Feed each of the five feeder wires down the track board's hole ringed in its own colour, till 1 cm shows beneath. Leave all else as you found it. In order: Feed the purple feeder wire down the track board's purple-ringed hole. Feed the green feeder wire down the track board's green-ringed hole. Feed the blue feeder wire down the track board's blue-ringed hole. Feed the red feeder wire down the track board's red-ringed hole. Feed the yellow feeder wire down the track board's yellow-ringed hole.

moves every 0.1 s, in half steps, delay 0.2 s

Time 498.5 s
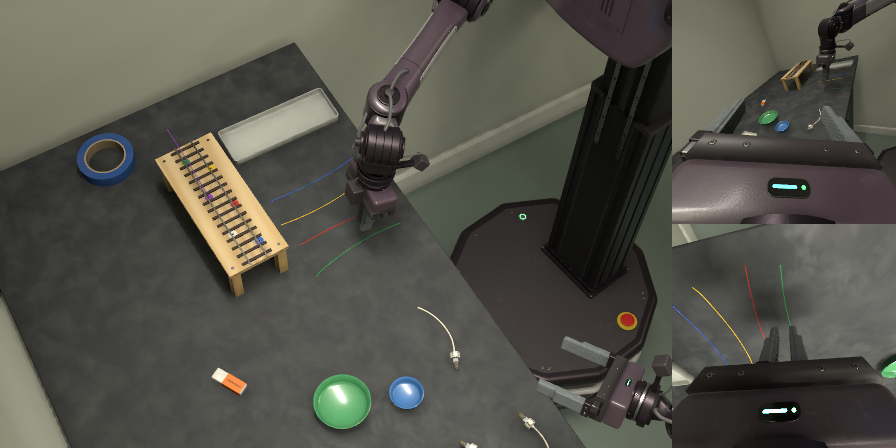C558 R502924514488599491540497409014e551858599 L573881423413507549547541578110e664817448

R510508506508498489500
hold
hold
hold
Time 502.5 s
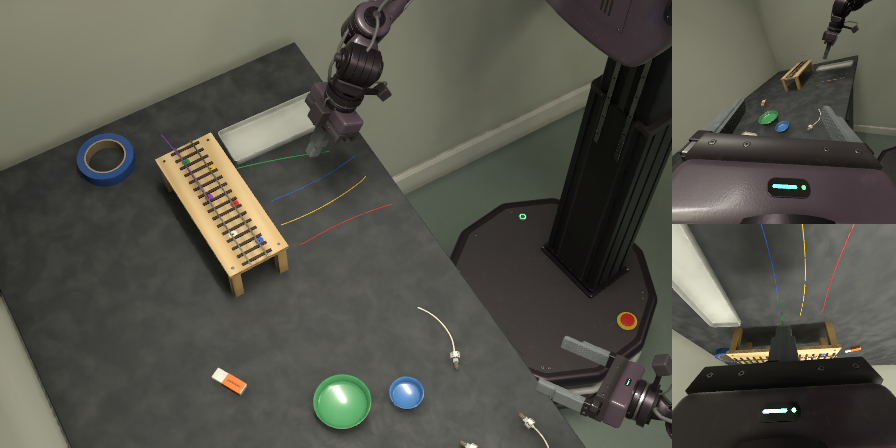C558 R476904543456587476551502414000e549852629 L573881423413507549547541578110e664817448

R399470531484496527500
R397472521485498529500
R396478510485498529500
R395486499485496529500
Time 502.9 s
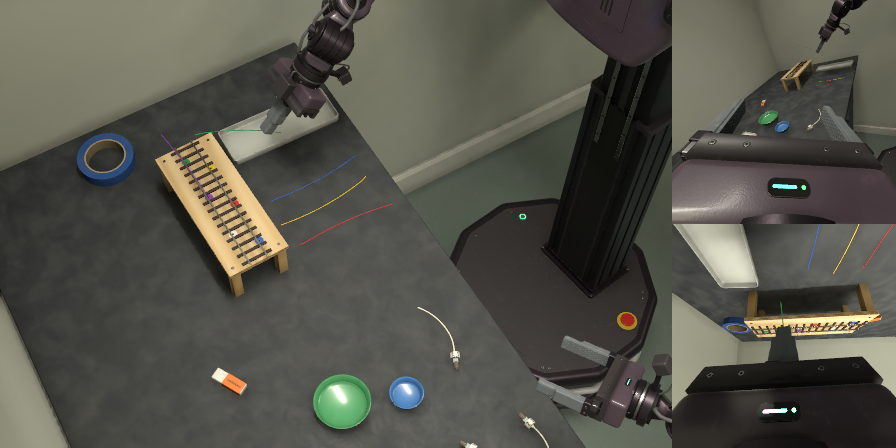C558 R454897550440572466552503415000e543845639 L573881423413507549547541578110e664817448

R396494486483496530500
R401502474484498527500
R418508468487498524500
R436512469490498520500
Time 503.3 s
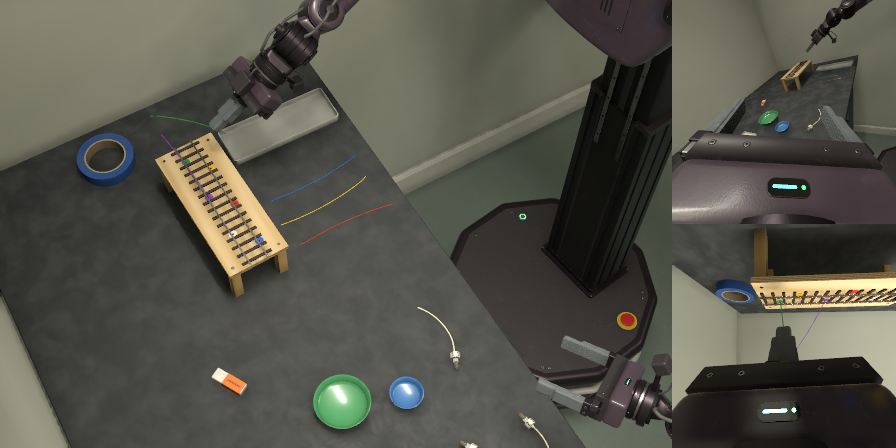C558 R430894549427553457554505416000e536844634 L573881423413507549547541578110e664817448

R457514474494498514500
R473510482495498509500
R489504492497500504500
hold
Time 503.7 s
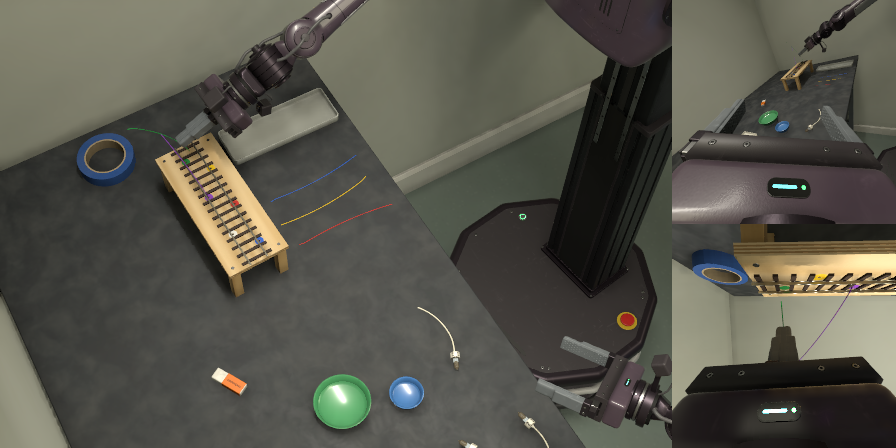C558 R417897543421540453554507416000e530847621 L573881423413507549547541578110e664817448

hold
hold
hold
hold
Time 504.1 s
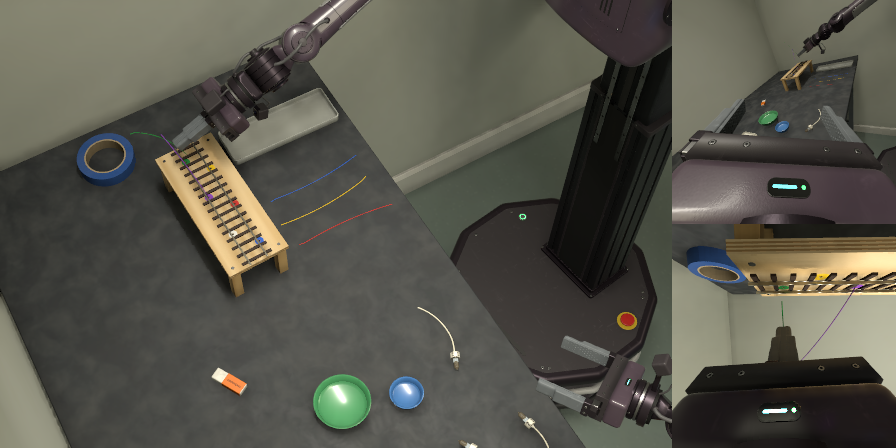C558 R416897542421539453554507416000e529847619 L573881423413507549547541578110e664817448

R500500500
R500502500
hold
hold
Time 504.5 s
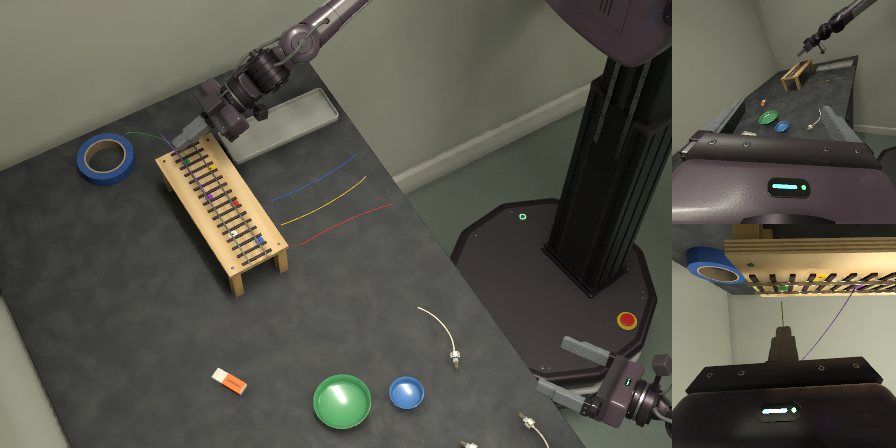C558 R416897541421539453554507416000e529847618 L573881423413507549547541578110e664817448

hold
hold
R501504502489502510500
R501508502480502518500
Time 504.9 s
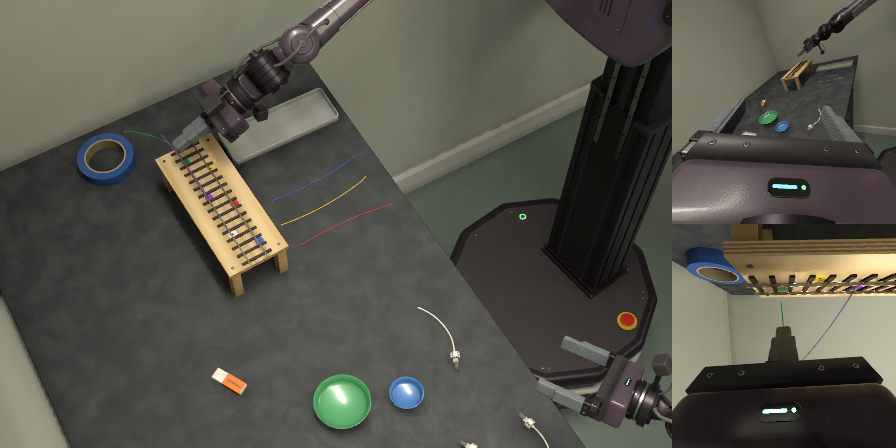C558 R416898541421539453554507416000e529847618 L573881423413507549547541578110e664817448

R504510505481502520500
R503506505483502519500
R502508504
R501506502
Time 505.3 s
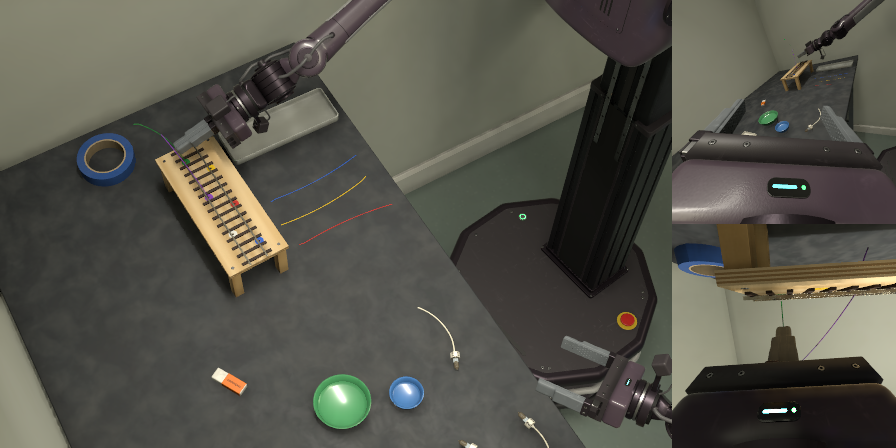C558 R416899542417523450552503415000e532849614 L573881423413507549547541578110e664817448

R501504502498500501500
R502506504
R502504504
hold
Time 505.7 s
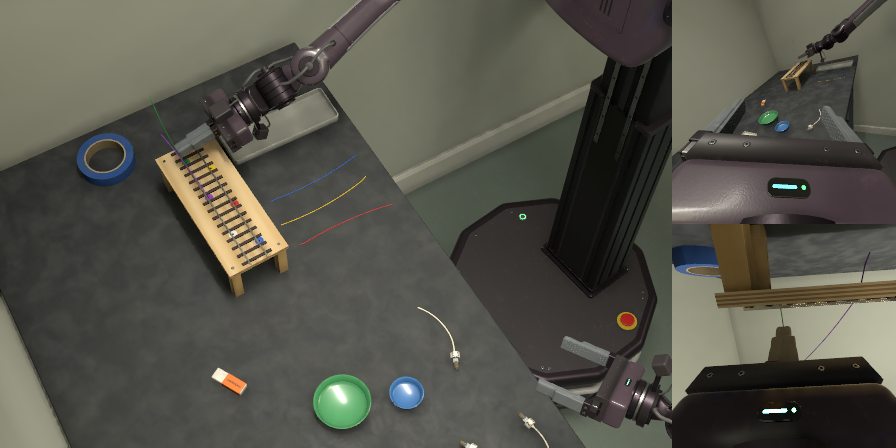C558 R416901542416519449552502415000e532850611 L573881423413507549547541578110e664817448

hold
R502502504
hold
hold
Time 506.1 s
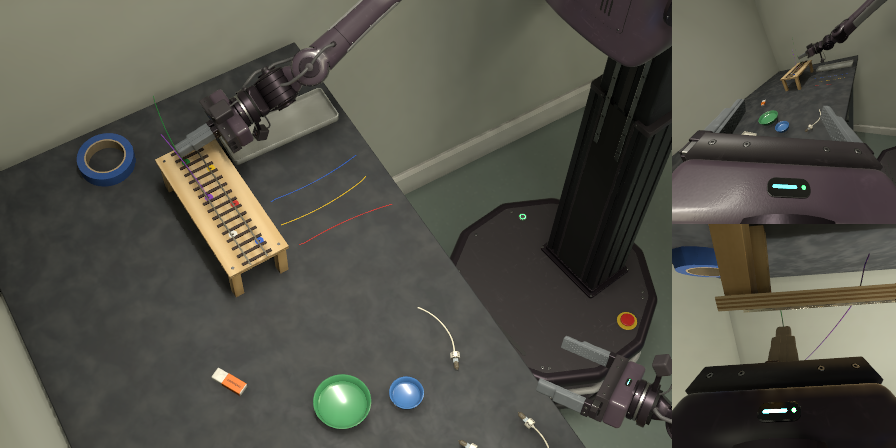C558 R416901541416518449552502415000e532850611 L573881423413507549547541578110e664817448

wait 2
R503496505
R503488505
R503484505
R504482505
R504488503
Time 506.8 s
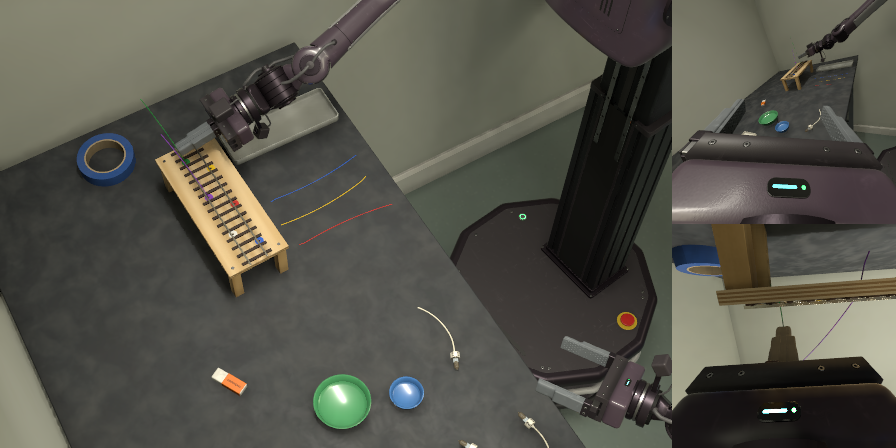C558 R416900542416519449552502415000e532850612 L573881423413507549547541578110e664817448

hold
R501498502
hold
hold
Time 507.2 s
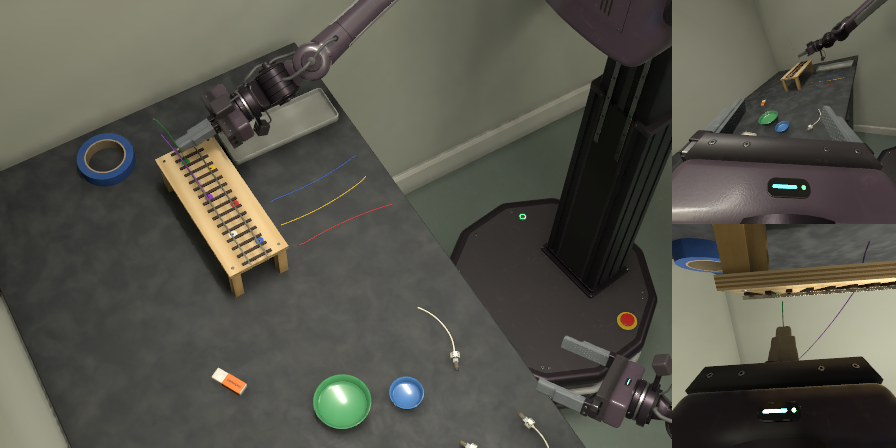C558 R417898542416519449552502414000e533850614 L573881423413507549547541578110e664817448

hold
hold
hold
hold
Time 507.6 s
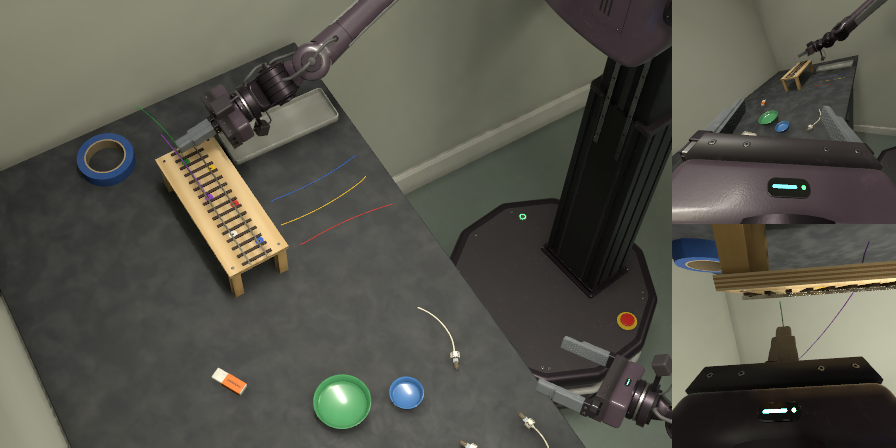C558 R417898542416519449552502415000e533850614 L573881423413507549547541578110e664817448

hold
hold
hold
hold
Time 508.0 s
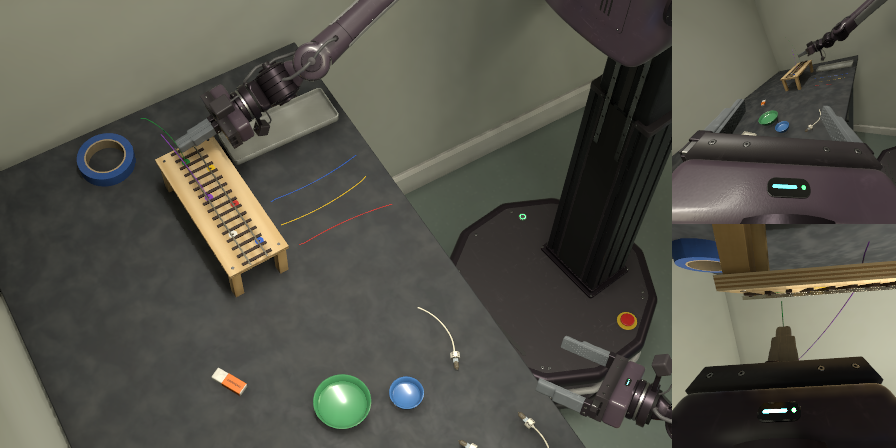C558 R417898542416519449552502415000e533850614 L573881423413507549547541578110e664817448

R501504502504500503500
R501510502509498505500
R501510502
R499506503
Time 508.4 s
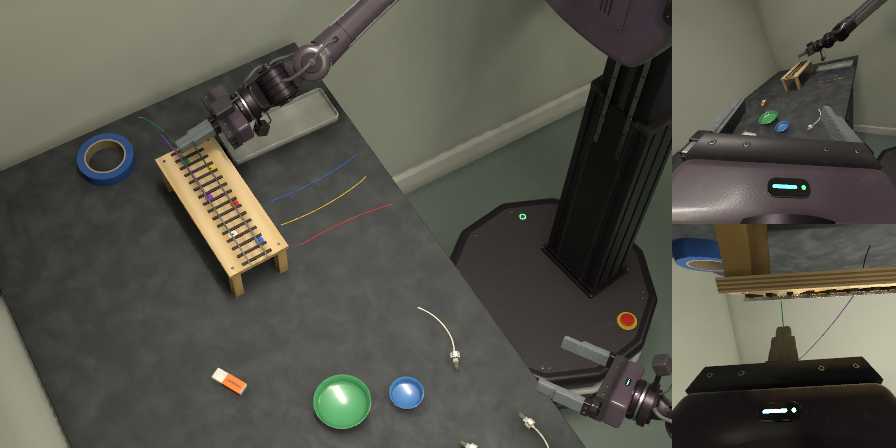C558 R417899542416519450552504415000e533850613 L573881423413507549547541578110e664817448

R500504500
R501504502
R502504504
R502504504
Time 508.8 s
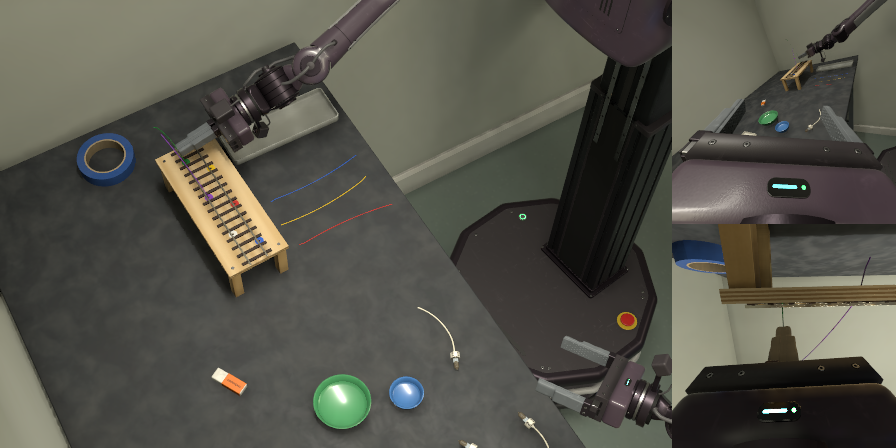C558 R417901542416519449553506415000e532850612 L573881423413507549547541578110e664817448

hold
hold
hold
hold
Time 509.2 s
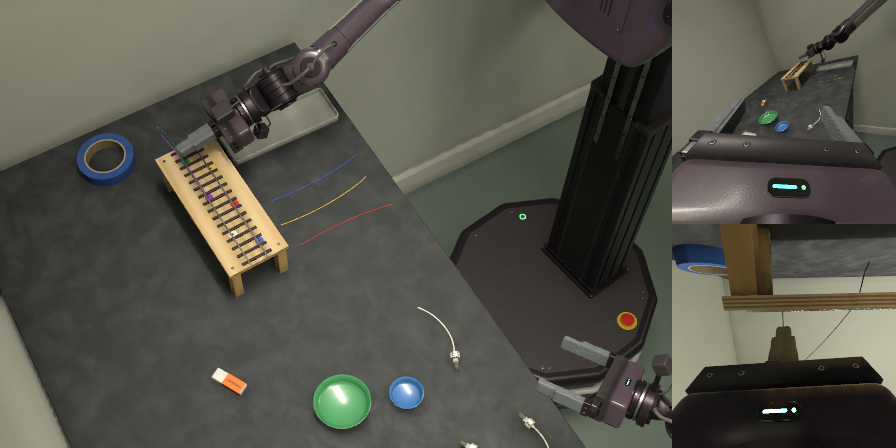C558 R417902542416519449553506415000e532850611 L573881423413507549547541578110e664817448

R504502505496500506500
R507506505494500512500
R507508505494500512500
R504508505493500508500
